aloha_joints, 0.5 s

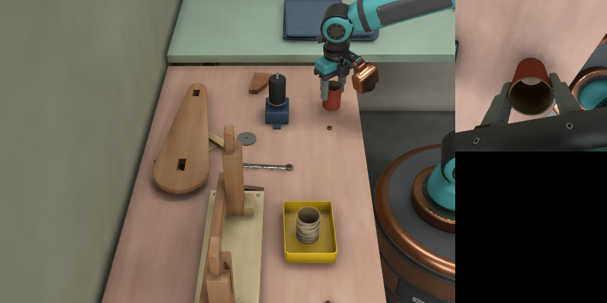R joints 22 -16 129 0 66 -139, 436 -153 61, 0 0 -100, -89 -45 0, 51. Camera 834 1129 1050, -5 -74 -67, -99 12 -6
[0.389, -0.274, 2.259, 0.002, 1.155, -2.424, 0.46]

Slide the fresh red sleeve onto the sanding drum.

[0.375, -0.298, 2.065, 0.002, 1.374, -2.410, 0.45]
